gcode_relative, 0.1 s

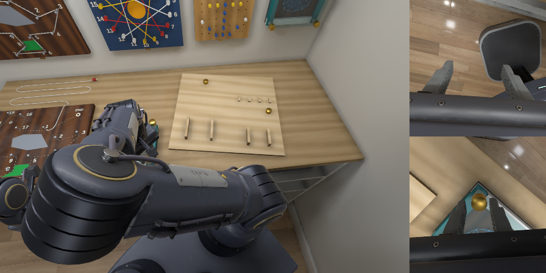R 384 -56 83, 0 0 -100, -22 98 0, 34. L 311 201 121, 0 0 -100, -35 -94 0, 72. Base. Head -36 58. Camera 27 -39 690, 43 -31 -85, -59 -81 0

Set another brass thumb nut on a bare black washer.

T1 G91 G1 X9.2 Y-16.7 Z3.5 A0.2 B-0.2 C5.7 S34.3
